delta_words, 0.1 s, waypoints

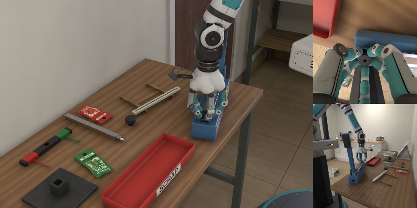R 130 643 940, 0 100 0, 90 0 44, 27, tips 0 -21 147, 19 -6 147, 13 17 147, -13 18 147, -20 -6 147. Base. Camera 731, -1 54 84, 100 3 0

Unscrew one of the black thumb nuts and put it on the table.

R down 1 tipaway 0 close 18t500506497i491503496m495493496r505493496l508502496 B500500500
